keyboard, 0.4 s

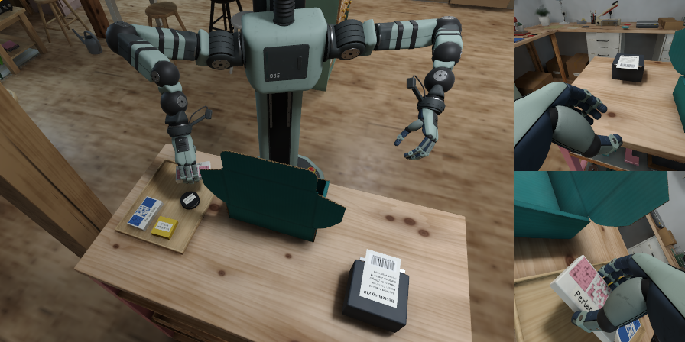R -219 685 560, -1 100 0, 17 0 -98, 51, tips 13 7 104, 17 71 105, 3 71 105, -11 70 102. L 361 629 567, -68 70 -22, -31 0 95, 34, tips 12 -16 105, 18 -62 105, 4 -63 105, -10 -63 102. Base. Camera 773, -4 78 63, 100 5 0

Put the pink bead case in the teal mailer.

R> d67 r16 s6 q17 x15 thumb -1 -3 2 index 0 2 1 middle 1 1 1 L> x1
